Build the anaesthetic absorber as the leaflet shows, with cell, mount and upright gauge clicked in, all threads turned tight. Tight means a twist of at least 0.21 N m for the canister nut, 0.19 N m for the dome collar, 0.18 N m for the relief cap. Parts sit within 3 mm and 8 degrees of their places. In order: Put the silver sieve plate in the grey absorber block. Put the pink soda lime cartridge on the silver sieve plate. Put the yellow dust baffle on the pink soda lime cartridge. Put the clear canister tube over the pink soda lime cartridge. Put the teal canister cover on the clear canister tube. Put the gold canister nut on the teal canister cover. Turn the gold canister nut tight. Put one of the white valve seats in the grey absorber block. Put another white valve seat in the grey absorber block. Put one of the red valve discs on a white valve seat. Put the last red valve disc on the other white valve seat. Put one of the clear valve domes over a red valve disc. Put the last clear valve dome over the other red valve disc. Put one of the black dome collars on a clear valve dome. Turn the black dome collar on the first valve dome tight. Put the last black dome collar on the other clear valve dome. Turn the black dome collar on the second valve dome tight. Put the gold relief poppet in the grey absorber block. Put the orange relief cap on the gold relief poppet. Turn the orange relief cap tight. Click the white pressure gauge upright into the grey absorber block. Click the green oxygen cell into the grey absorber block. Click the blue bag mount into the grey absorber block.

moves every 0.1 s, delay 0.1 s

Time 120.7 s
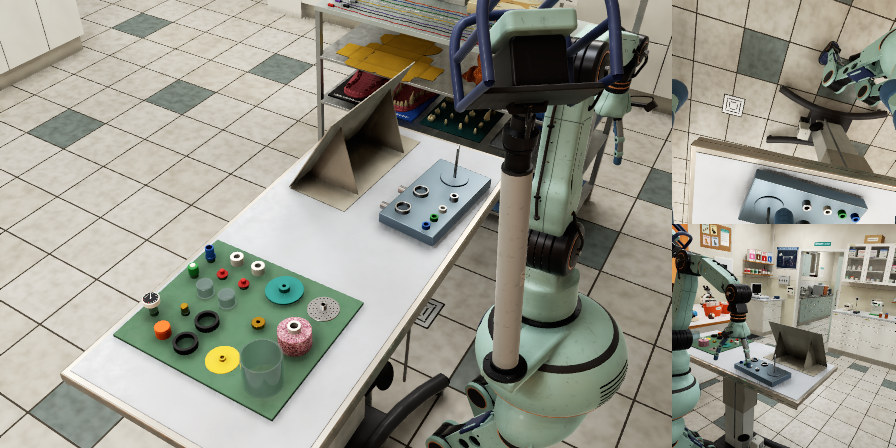C540 R668737619500600501428500431142t500418647i571541647m429541647e618651552

B501511491
B501510493
B501508494
B501506495
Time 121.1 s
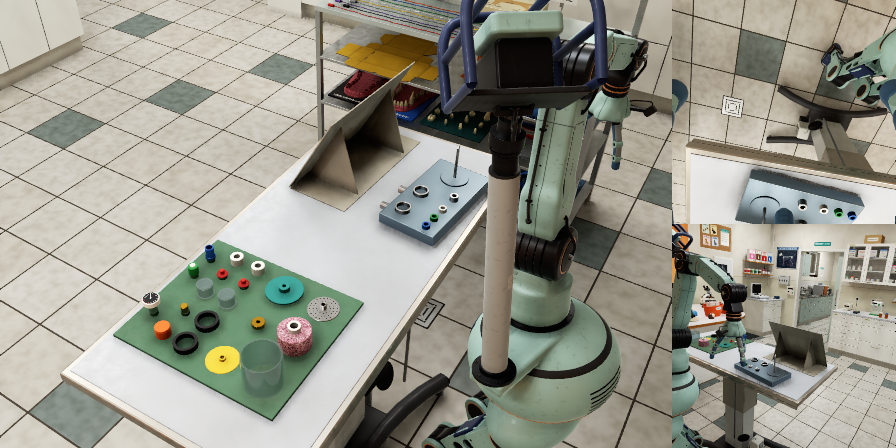C540 R667737615500600501426500433142t500418647i571541647m429541647e615651548

B500504497
B500502498
hold
hold
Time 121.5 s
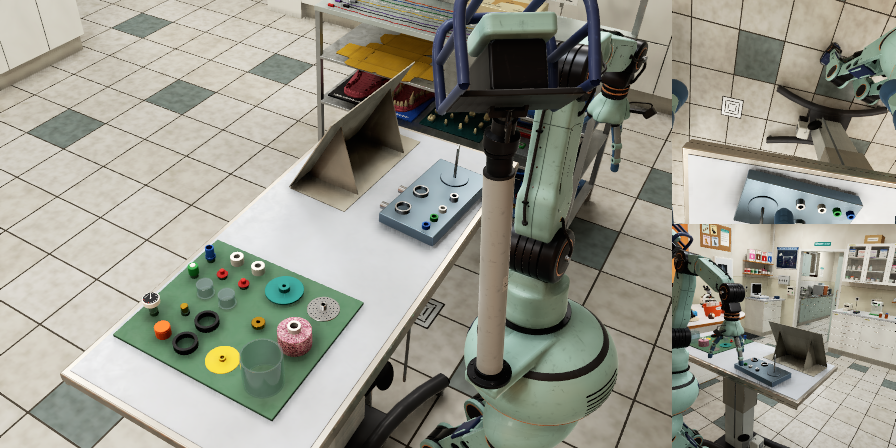C540 R666737613500600501425500434142t500418647i571541647m429541647e613651547

hold
hold
R491502495500504500500t500502500i498499500m502499500
R479504490500508500500t500512500i490494500m510494500
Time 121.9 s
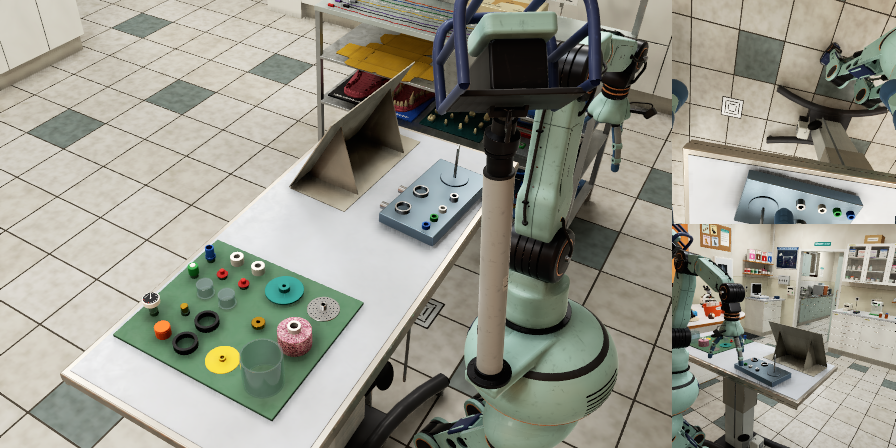C540 R666737613500600501425500434142t500418647i571541647m429541647e613651547

R465507484500513500500i490494500m510494500
R455510479500517500500t500510499i491495499m509495499
R449512475500520500500t500507499i491495499m509495499
R445513473500521500500t500506500i490495500m510495500
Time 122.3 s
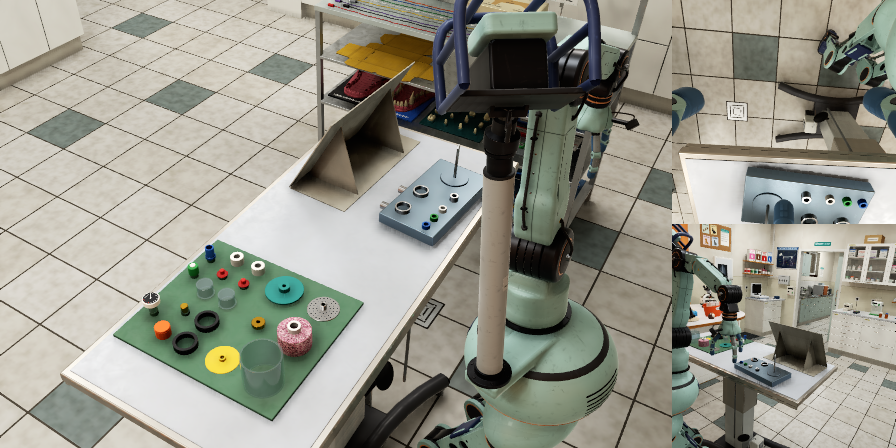C540 R652741607500600501414501449123t500430647i560534647m440534647e605649538

R444513473500522501500t500505500i489494500m511494500
R444513474500522501500t500506500i489494500m511494500
R458510480499517501500t500507500i490494500m510494500
R479505490t500508500i490494500m510494500
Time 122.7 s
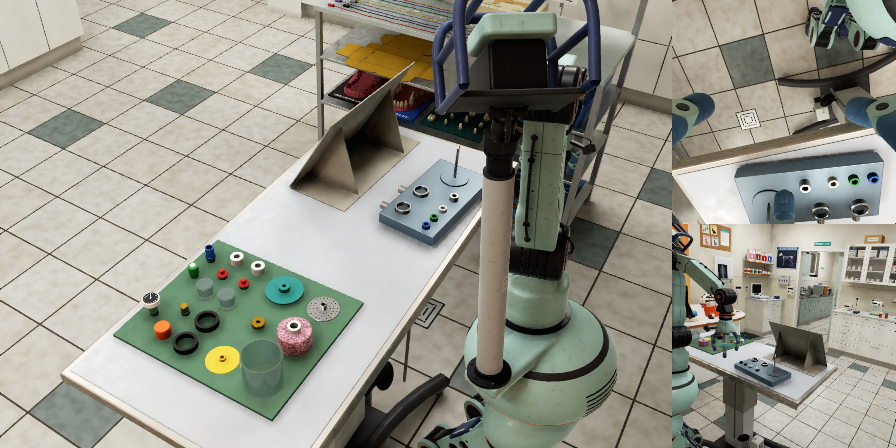C540 R628746595501600501402501479099t500438646i547528647m452528647e598649520

Rt500509500i490494500m510494500
Rt500509500i490494500m510494500
R500500500500500501500t500509500i490494500m510494500
Rt500512500i490494500m510494500
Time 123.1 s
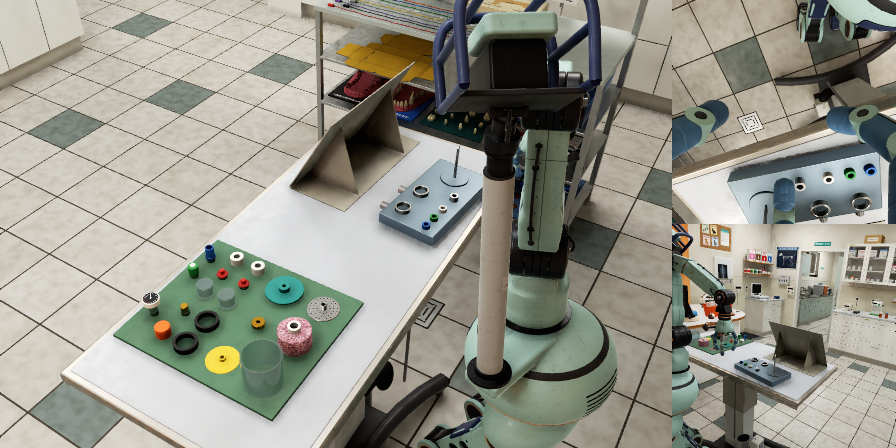C540 R623748593500600500401500486073t500449646i536521647m464521647e598649517

Rt500512500i490494500m510494500
Rt500512500i490494500m510494500
Rt500512500i496497500m504497500
Rt500512500i495497500m505497500
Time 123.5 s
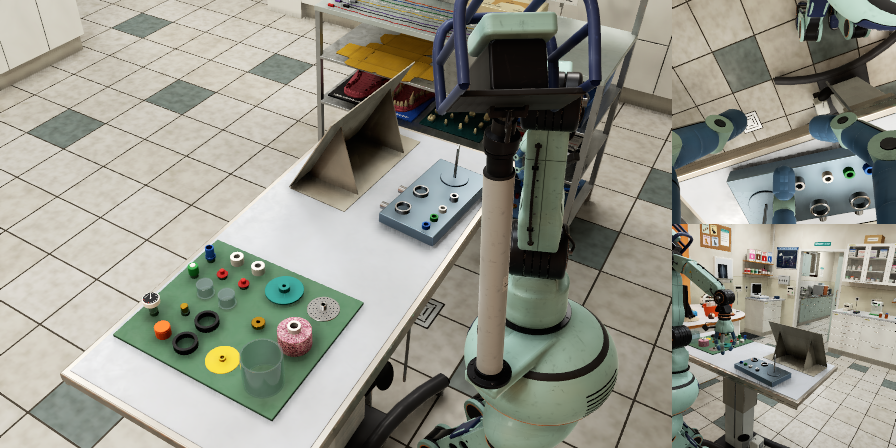C540 R623748592500600500401500486046t500463647i524514647m476514647e598649517

Rt500511500
Rt500504499i490495497m510495497
Rt500503500i499499500m501499500
R492501503500503500500t500506498i493496497m507496497
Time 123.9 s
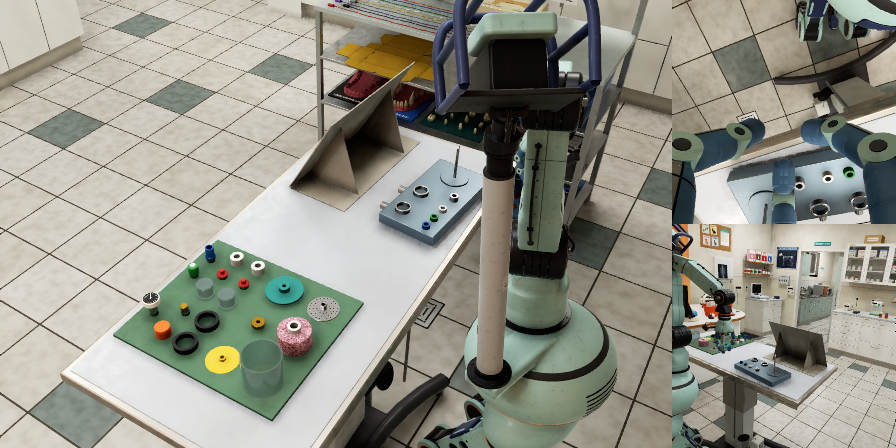C540 R623748592500600500401500486028t500476646i518511646m482511646e598649517

R482503505500506500500t500501500i503502501m497502501
R468506509500510500500t500500501
R455508513500515500500
R447510515500517500500i502501501
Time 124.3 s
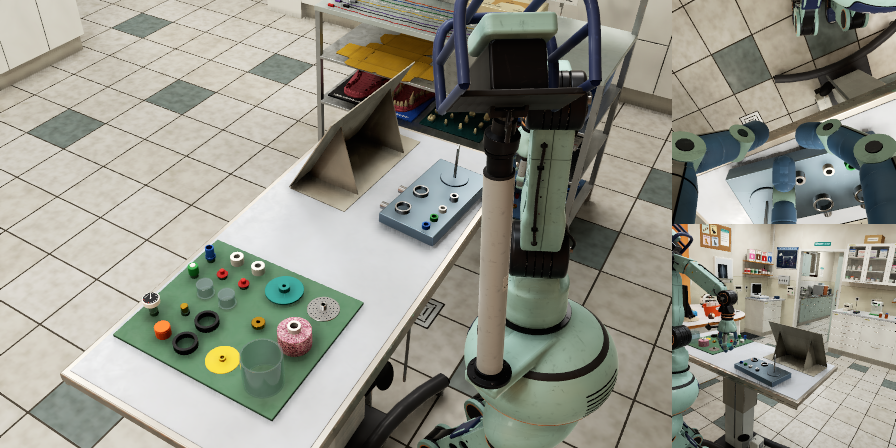C540 R615749595500600500400500495025t500478646i517510646m483510646e600649517

R443511516501518501500
R441511517501519501500
R441511517501520501500
R441512515501521502500
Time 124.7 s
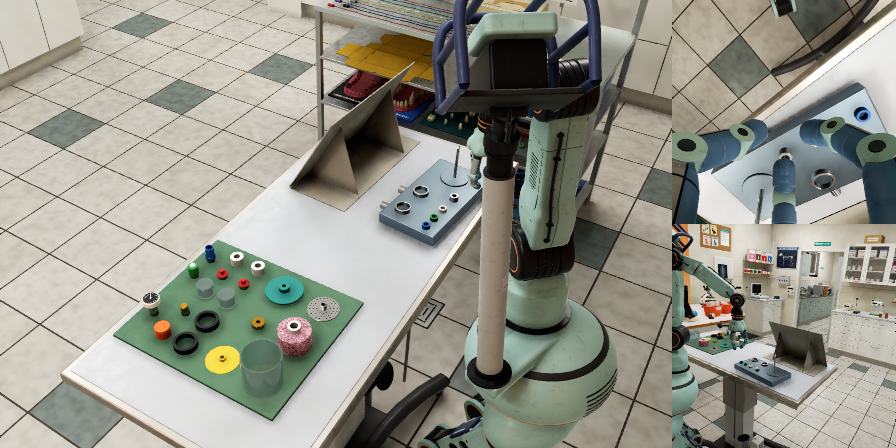C540 R591753601501600500402501521028t500478647i519511647m481511646e604648526

R440512512500523502500
R439513506500525502500
R439514499501527501500
R440515489501528501500
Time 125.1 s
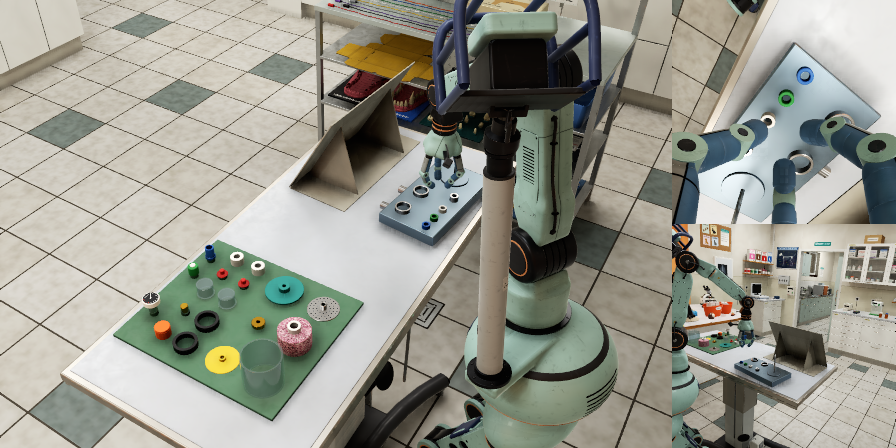C540 R565759606501600500415501553028t500478647i519511647m481511646e599650540

R444515481500527502500
R447515473500526502500
R450515467500525502500
R453515461500523501500
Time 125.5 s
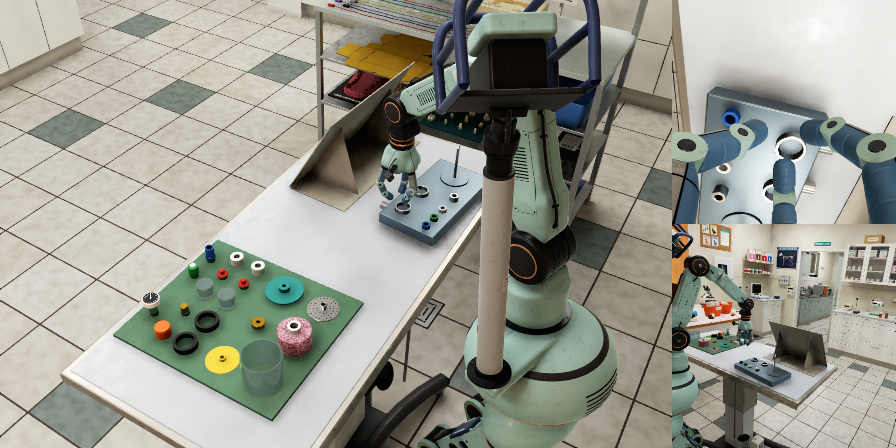C540 R541765599501600500443500582028t500478647i519511647m481511646e590653547

R457514457500522501500
R461514453500522501500
R464514451500520502500
R467513449500519501500
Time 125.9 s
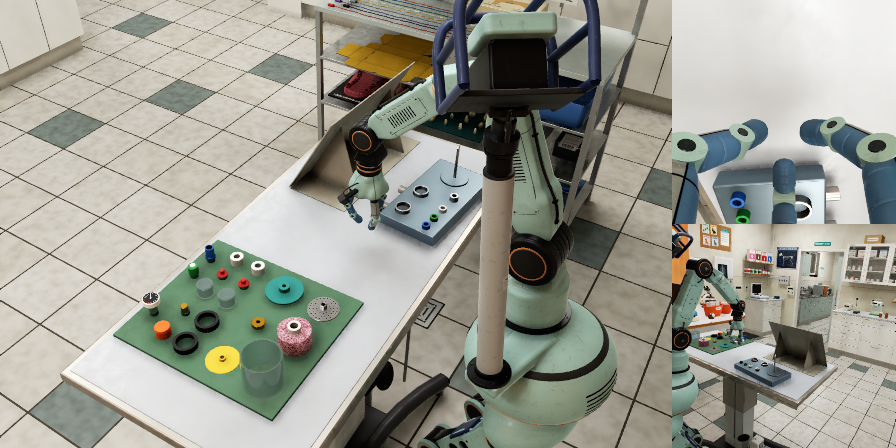C540 R522771580501600501473500596028t500478647i519511647m481511646e582655546

R470513448499518501500
R472513447499517501500
R473512446500517501500
R475511447500517501500
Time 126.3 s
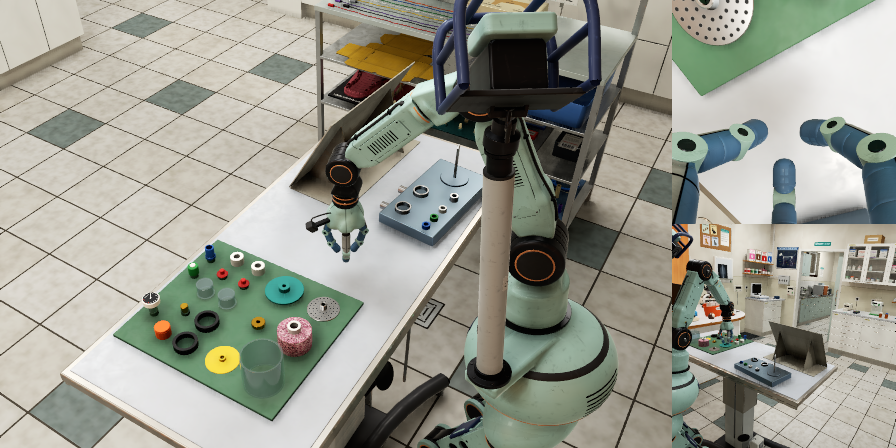C540 R508777558501600501500499600028t500478647i519511647m481511646e573658542

R477511450499516501500
R483509461499513501500
R488506472499510501500
R494503485
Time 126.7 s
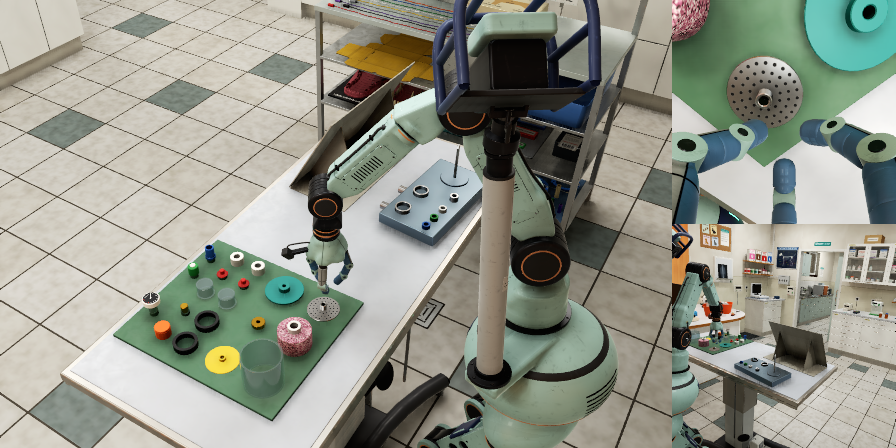C540 R499781537500600501523499597028t500478647i519511647m481511646e564661536

R497501494
hold
R500500501500501500500
hold
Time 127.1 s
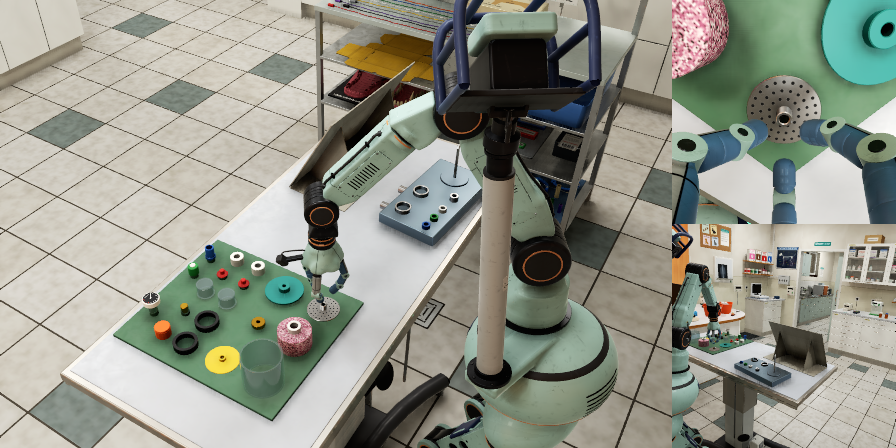C540 R497782533500600500527500596028t500478647i519511647m481511646e563662535

hold
R500508500
R500516500
R499520500
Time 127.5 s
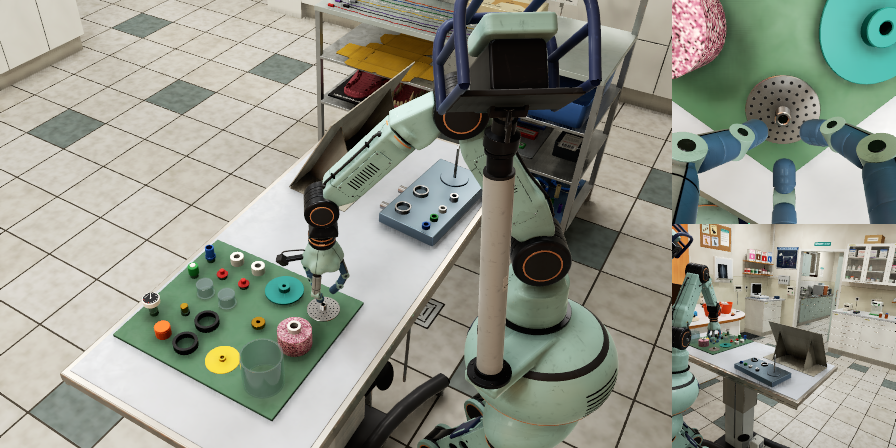C540 R497783533500600501528499596028t500478647i519511647m481511646e562662535

R499520500
R500516500
R501511500
R501506500
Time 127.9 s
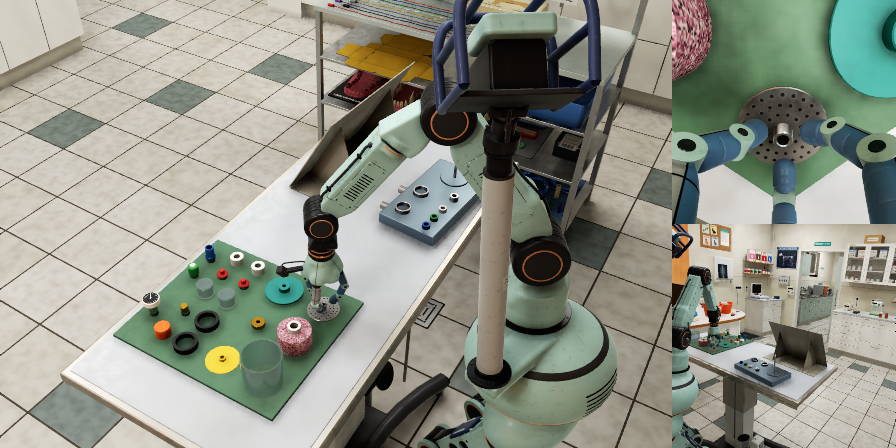C540 R497791533500600501528499596028t500478647i519511647m481511646e557666535

hold
hold
R500500500
Rt500506500i495497500m504498500
hold
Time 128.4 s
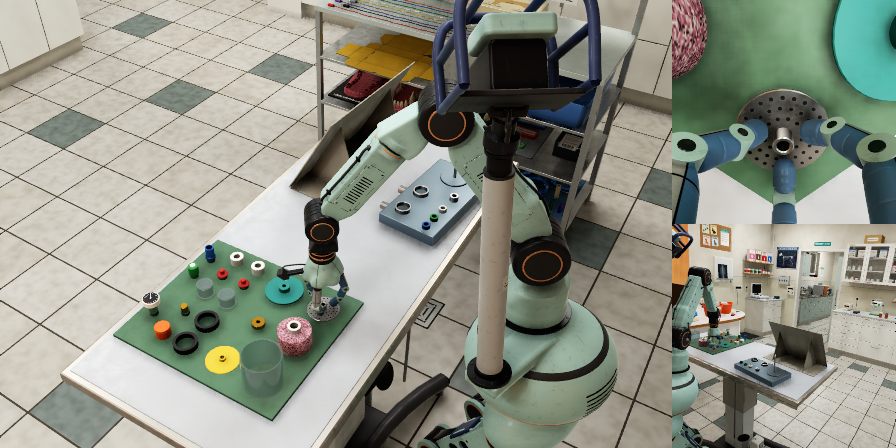C540 R497793533500600501528499596028t500478647i519511647m481511646e556666535

Rt500506500i495497500m504497500
Rt500506500i495497500m504497500
Rt500506500i495497500m504497500
Rt500501499i495497499m504498500
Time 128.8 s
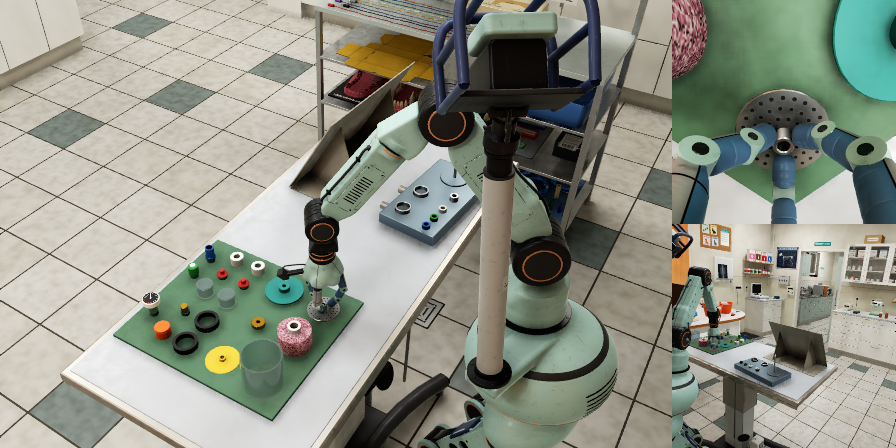C540 R497793533500600501528499596014t500486647i513508647m486508647e556666535

Ri499499499m502499500
Rt500506497i494496496m505497497
Rt500511496i489493494m510494494
Rt500514494i485491491m514492491
R500498500m513493492
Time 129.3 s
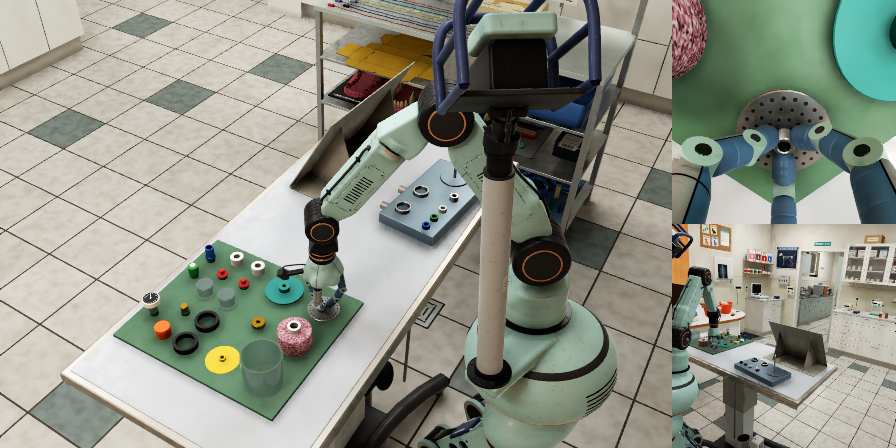C540 R497793533500600501528499596011t500487647i512507647m488507646e556666535

R500489500
R501479502
R507474510
R515473519
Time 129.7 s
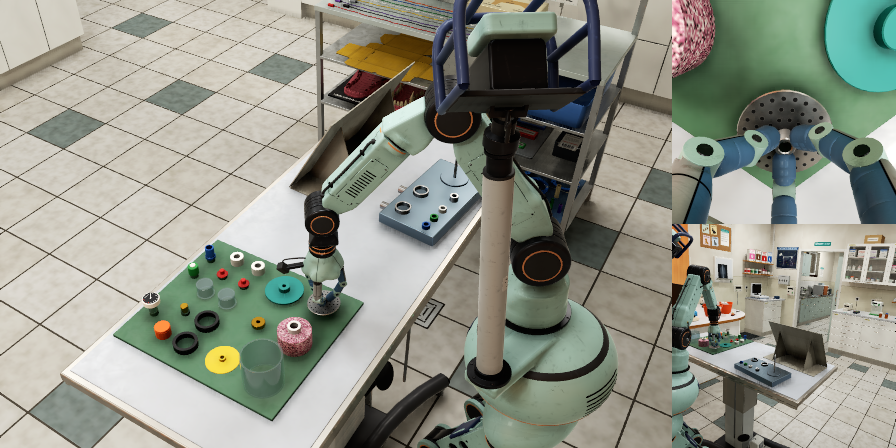C540 R497787534500600501528499596010t500488647i511507647m489507646e559664535

R522476529499505500500
R527481536500512500500
R528486538500522499500
R528489536500528499500
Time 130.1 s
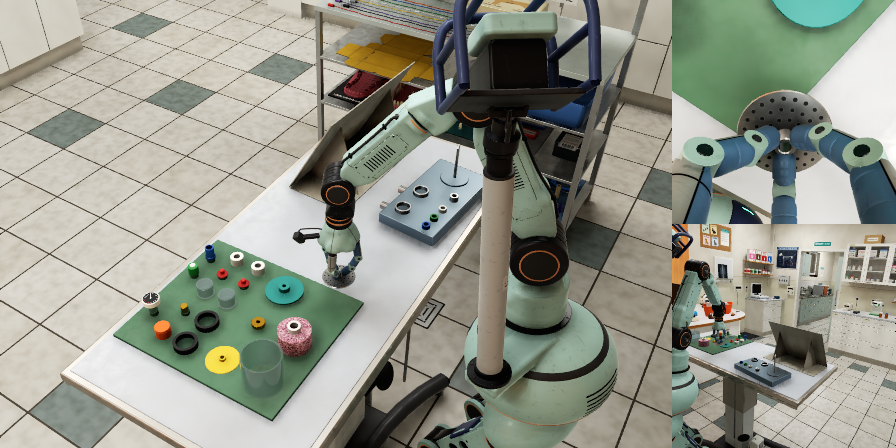C540 R507778547499600500540500592010t500488647i511507647m489507646e571658539

R530489539500528500500
R534488545501525500500
R536488548501523499500
R537488548501523499500
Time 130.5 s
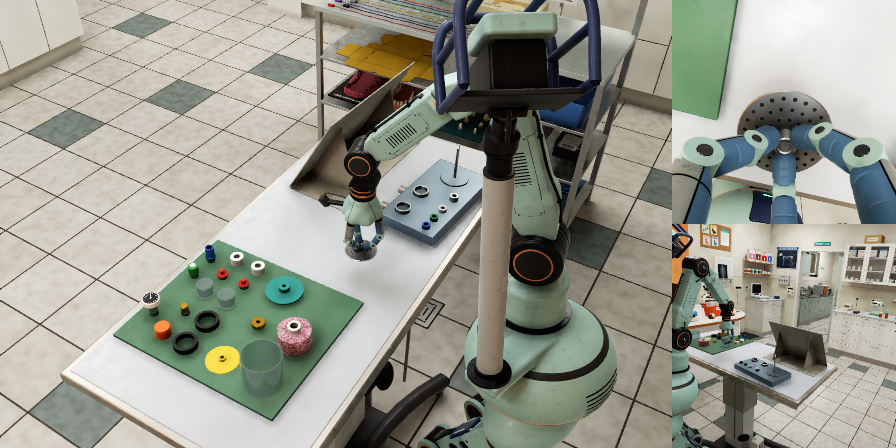C540 R521773565499600500572501569010t500488647i511507647m489507646e583654541

R536488547501523499500
R536487548501523499500
R536487549500523499500
R536487549501523499500
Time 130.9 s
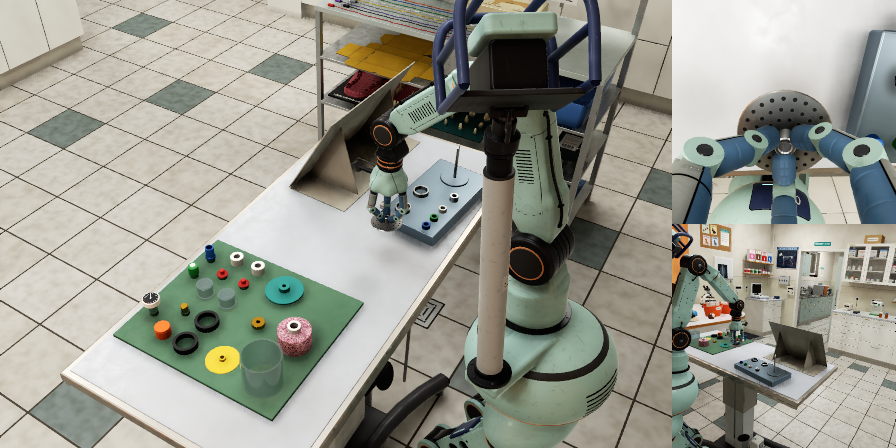C540 R537767586499600500591501541010t500488647i511507647m489507646e591652543

R537487549501523499500
R536487548501523499500
R536488549501523499500
R536488549501523499500
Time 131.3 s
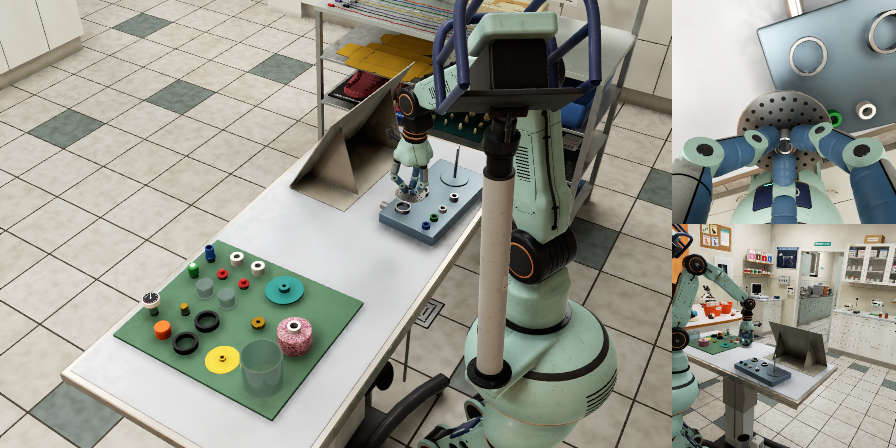C540 R553762607499600500600501508010t500488647i511507647m489507646e594652545

R536488548500523499500
R536488549500523499500
R536488550501523499500
R535488548501524499500
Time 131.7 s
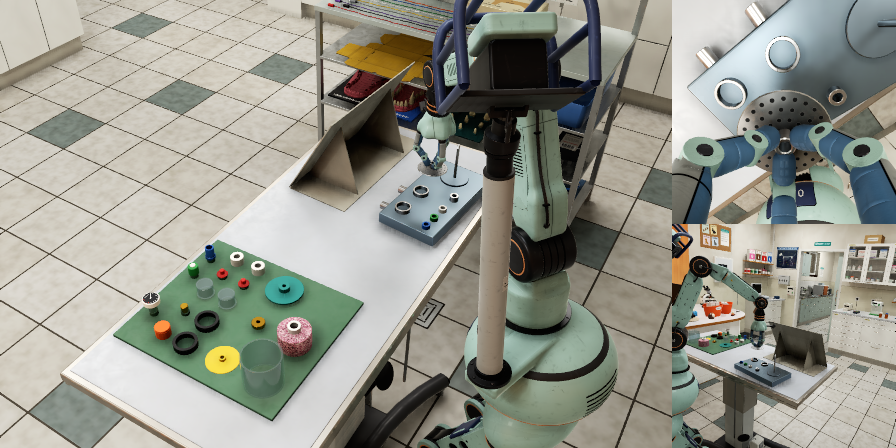C540 R568756628499600499596501474010t500488647i511507647m489507646e595654553

R529490540501527499500
R524493532501528499500
R523495531500519499500
R524498532500508499500
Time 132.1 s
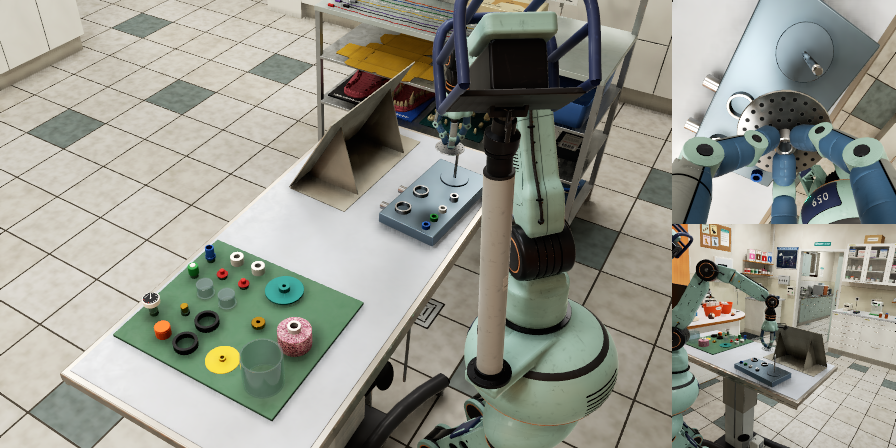C540 R581752644499600500580501439010t500488647i511507647m489507646e596658563

R518505525
R510510515
R504507506
hold
